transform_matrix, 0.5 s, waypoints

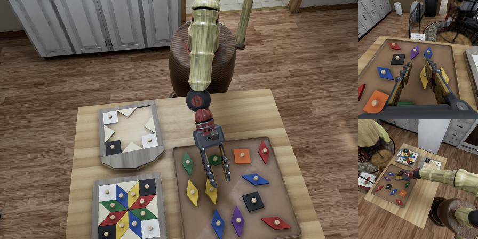R 792 104 101, 70 35 -62, 45 -89 0, 40. Base. Camera 1160 16 1025, -54 -7 -84, -11 99 -1
matrix: 0.556 0.448 0.700 0.792 0.283 -0.894 0.348 0.104 0.781 0.004 -0.624 0.101; gripper: 0.040
base: 0.000 0.000 0.000

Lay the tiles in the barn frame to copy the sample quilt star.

matrix: 0.621 0.458 0.635 0.826 0.324 -0.889 0.324 0.230 0.713 0.004 -0.701 0.070
